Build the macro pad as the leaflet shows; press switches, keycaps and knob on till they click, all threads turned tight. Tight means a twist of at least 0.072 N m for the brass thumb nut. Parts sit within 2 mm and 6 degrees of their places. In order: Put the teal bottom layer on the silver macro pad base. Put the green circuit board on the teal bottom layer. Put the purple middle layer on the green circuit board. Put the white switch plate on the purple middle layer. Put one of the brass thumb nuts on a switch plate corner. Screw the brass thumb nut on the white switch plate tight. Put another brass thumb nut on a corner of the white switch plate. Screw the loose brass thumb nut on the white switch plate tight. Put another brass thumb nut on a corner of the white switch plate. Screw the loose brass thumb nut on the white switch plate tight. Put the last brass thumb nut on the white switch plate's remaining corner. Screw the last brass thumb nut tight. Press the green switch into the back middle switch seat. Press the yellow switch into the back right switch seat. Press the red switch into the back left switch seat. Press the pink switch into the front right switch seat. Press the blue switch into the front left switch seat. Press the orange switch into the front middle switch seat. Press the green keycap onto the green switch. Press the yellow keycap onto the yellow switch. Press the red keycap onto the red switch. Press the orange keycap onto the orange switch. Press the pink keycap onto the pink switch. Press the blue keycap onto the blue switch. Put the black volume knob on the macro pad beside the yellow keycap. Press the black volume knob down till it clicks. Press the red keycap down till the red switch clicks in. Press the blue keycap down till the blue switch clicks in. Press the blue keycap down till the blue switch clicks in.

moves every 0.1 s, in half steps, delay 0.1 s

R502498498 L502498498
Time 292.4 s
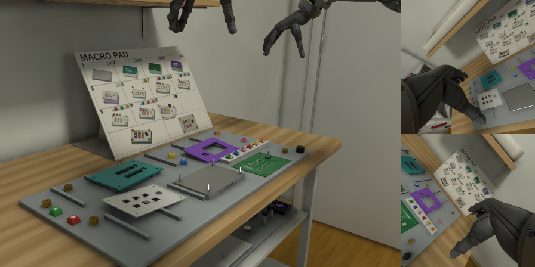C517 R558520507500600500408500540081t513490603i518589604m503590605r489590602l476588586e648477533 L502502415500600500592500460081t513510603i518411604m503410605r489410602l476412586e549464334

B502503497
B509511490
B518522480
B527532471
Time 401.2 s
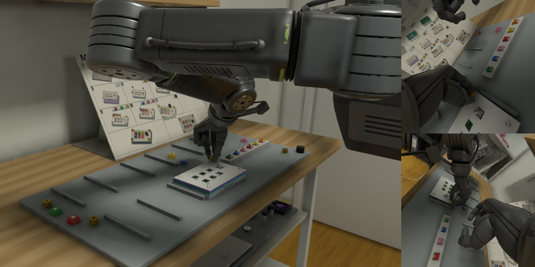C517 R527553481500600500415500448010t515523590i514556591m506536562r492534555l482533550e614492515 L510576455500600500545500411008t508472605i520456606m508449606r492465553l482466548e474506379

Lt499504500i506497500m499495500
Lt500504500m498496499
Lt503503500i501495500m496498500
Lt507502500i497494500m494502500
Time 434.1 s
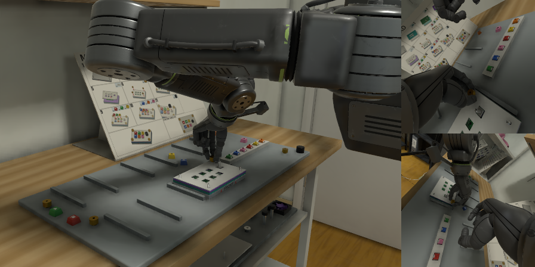C517 R527553481500600500415500447010t515523590i514556591m506536562r492534555l482533550e614492515 L510576454500600500545500411012t512473605i520450605m505449606r492466556l482467550e473506379

Lt500495499i500501500m500502499
Lt501489498i499502499m499504498r500500498l500499498
Lt501488497i499502498l501500498
Lt501489497i499504498m500505498r500500497
Ll501500498
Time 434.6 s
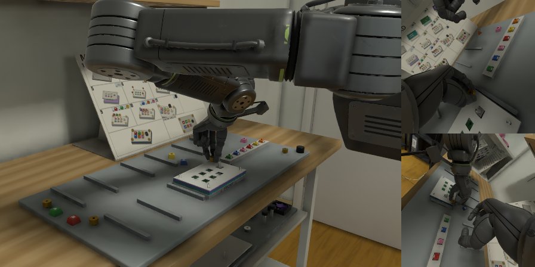C517 R527553481500600500415500447010t515523590i514556591m506536562r492534555l482533550e614492515 L510576454500600500545500411009t513472605i520451605m505450606r492466554l482467549e473506379

Lr500500498
Lr500500498l500500498
hold
Lt500490497r500500498l500500498
hold
Lr500500498l500499498
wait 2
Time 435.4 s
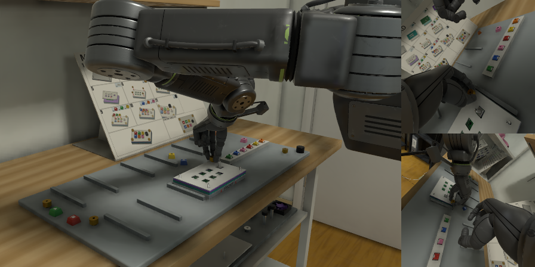C517 R527553481500600500415500447010t515523590i514556591m506536562r492534555l482533550e614492515 L510576454500600500545500411009t513472605i520451605m506450606r492467549l482466544e473506379

Lr499499499l500499499
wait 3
Lt500492498m500504499r500500501l500500501
Lt500502500i502498500m498498500
Lt500505500i503496500m497496500r500501502l500501502
Lt502504500i502496500m496497500r500501502
Lt504502500i499496500m496500500r500500502
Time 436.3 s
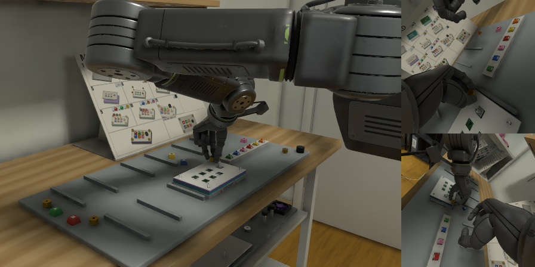C517 R527553481500600500415500447010t515523590i514556591m506536562r492534555l482533550e614492515 L510576454500600500545500411014t513475605i522449605m504447606r491466550l482466545e473506379

Lt506500500i496497500m496503500r500500502l501500501
Lt505499500i496497500l501500501
Lt502496500i497501500m499504500
Lt499491499i498505499m502506499r500500501l500500501
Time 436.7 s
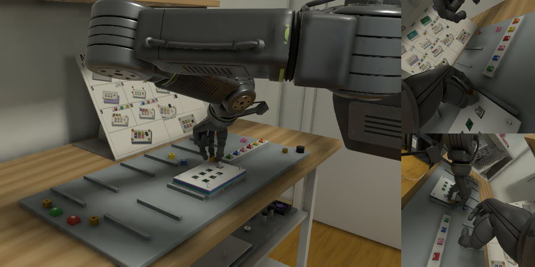C517 R527553481500600500415500447010t515523590i514556591m506536562r492534555l482533550e614492515 L510576454500600500545500411016t519476605i519445605m499449606r491467552l482466546e473506379

Lt497488497i498509498m504507498r500500501
Lt494490498i498509498
Li499507499m503502499r500500501
Li500507498
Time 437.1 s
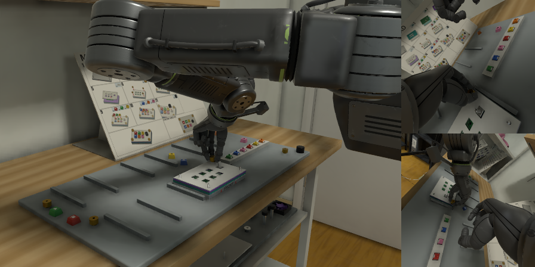C517 R527553481500600500415500448010t515523590i514556591m506536562r492534555l482533550e614492515 L510576454500600500545500411007t517471605i516450605m503454605r492467553l482466547e473506379

Lt495491497i502507498m502501499l500500501
Li502507498m502502499
Lt495490496i502508498m503502498
Lt496489496i501508498m503502498
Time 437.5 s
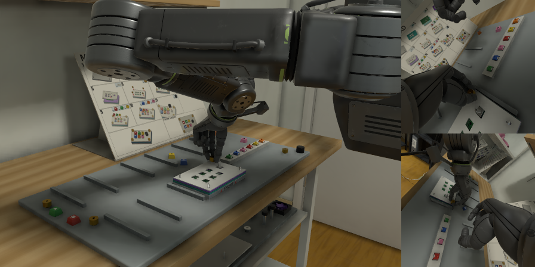C517 R527553481500600500415500447010t515523590i514556591m506536562r492534555l482533550e614492515 L510576454500600500545500411008t514472605i519451605m505451606r492467553l482466548e473506379

Li500508498
Li499508498m501503498
Lt497499500i501501500m502498500
Lt497502500i504500500m501496500
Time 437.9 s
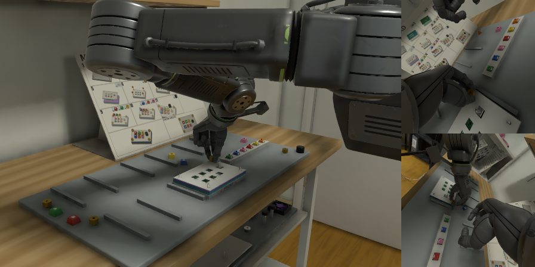C517 R527553481500600500415500447010t515523590i514556591m506536562r492534555l482533550e614492515 L510576454500600500545500411008t510472605i522454605m509449606r492467553l482466548e473506379

Lt497503500i504498500m500495500
Lt500503500i504497500m498496500
Lt505503500i500495500m495499500
Lt509501500i495493500m492504500
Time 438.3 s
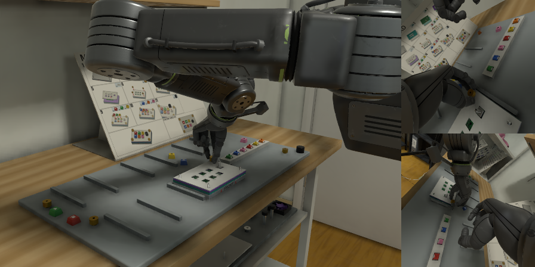C517 R526553481500600500415500447010t515523590i514556591m506536562r492534555l482533550e614492515 L509576454500600500545500411015t508475605i526452605m508444606r492467553l482466548e473506379

Lt511499500i492493500m492506500
Lt507497500i493496500m495506500
Lt502493499i496502500m500506500
Lt498489498i497508499m503507499
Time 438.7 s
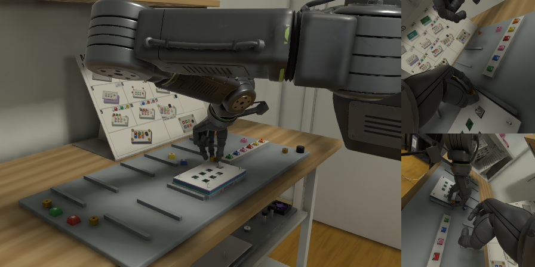C517 R527553481500600500415500447010t515523590i514556591m506536562r492534555l482533550e614492515 L510576454500600500545500411015t519474605i518445605m500450606r492467553l482466548e473506379

Lt497488497i498509498m504507498
Lt495491498i499508498m503503499
hold
Lt495492497i501507498
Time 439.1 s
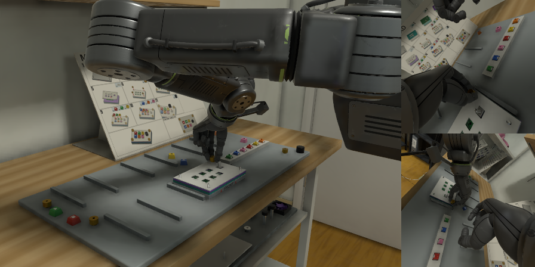C517 R527553481500600500415500448010t515523590i514556591m506536562r492534555l482533550e614492515 L510576454500600500545500411007t517471605i516450605m503453606r492467553l482466548e473506379

Lt495491497i502508498m502502498
Lt495490497i502508498m503502498
Lt495489497i502508498m503502498
Li501508498m503503498
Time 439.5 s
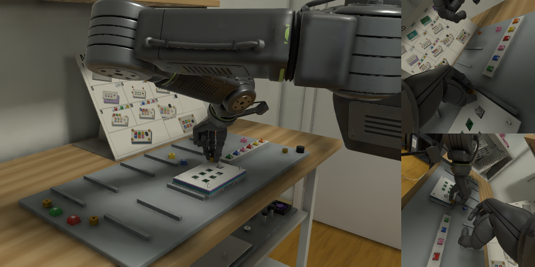C517 R527553481500600500415500447010t515523590i514556591m506536562r492534555l482533550e614492515 L510576454500600500545500411009t513472605i519451605m506451606r492467553l482466548e473506379

Lt497488496i500508498m501503498
Li499508498
Lt498500500i502501500m501498500
Lt498503500i504498500m500495500
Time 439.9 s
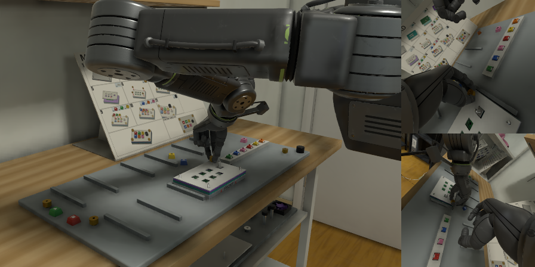C517 R527553481500600500415500448010t515523590i514556591m506536562r492534555l482533550e614492515 L510576454500600500545500411008t509472605i522455605m509449606r492467553l482466548e473506379

Lt498504500i504497500
Lt502503500i502495500m496498500
Lt507502500i497493500m493502500
Lt511500500i493493500m491505500
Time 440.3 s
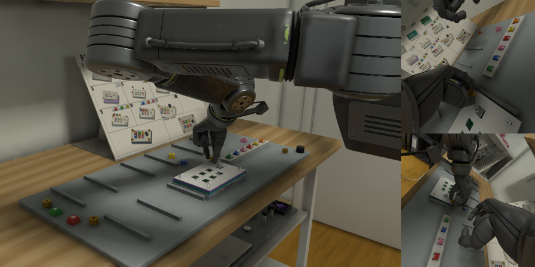C517 R526553481500600500415500447010t515523590i514556591m506536562r492534555l482533550e614492515 L509576454500600500545500411016t509476605i526451605m507444606r492467553l482466548e473506379

Lt509498499i493495500m494506499
Lt505495499i495500500m498506499
Lt500491498i497506499m502507499
Lt497488498i498509499m504507499
